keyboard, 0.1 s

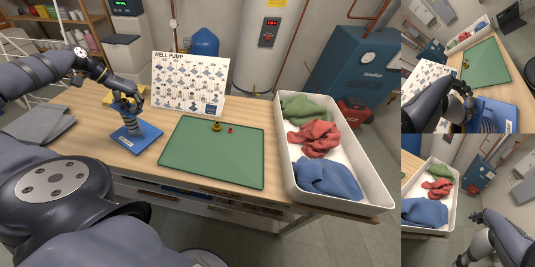R 536 311 107, 0 100 0, 59 0 81, 96, tips 15 -12 123, 21 106 124, 4 106 125, -13 107 122, -28 104 102. L -268 388 496, 0 100 0, -99 0 -16, 24, tips 14 -27 124, 25 -67 125, 5 -65 125, -10 -43 56, -22 -42 51. Base. Head 36 47. Camera 585, 0 73 68, 100 0 0

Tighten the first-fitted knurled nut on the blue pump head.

L> q9 z10 thumb 0 2 0 middle 1 -2 0 ring 0 1 2 little -1 0 2
